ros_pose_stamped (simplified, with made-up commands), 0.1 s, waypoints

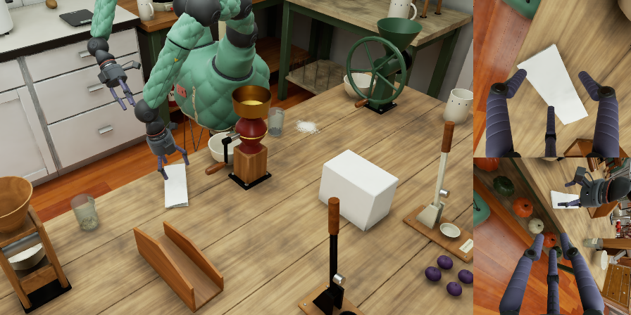R 458 50 170, -1 77 -64, -1 64 77, 32. L 455 320 38, -20 12 -97, -84 49 24, 90. Camera 978 1318 958, -49 -61 -62, -78 63 0
right_pose: {position: {x: 0.4575, y: 0.0498, z: 0.1699}, orientation: {x: 0.005, y: -0.907, z: -0.422, w: 0.002}}
right_gripper: {position: 0.0318}
left_pose: {position: {x: 0.4549, y: 0.3200, z: 0.0383}, orientation: {x: 0.496, y: -0.860, z: -0.104, w: 0.058}}
left_gripper: {position: 0.0898}

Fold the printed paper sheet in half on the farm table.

right_pose: {position: {x: 0.4579, y: 0.0498, z: 0.1713}, orientation: {x: 0.004, y: -0.906, z: -0.422, w: 0.001}}
left_pose: {position: {x: 0.4629, y: 0.3353, z: 0.0517}, orientation: {x: 0.496, y: -0.860, z: -0.106, w: 0.061}}
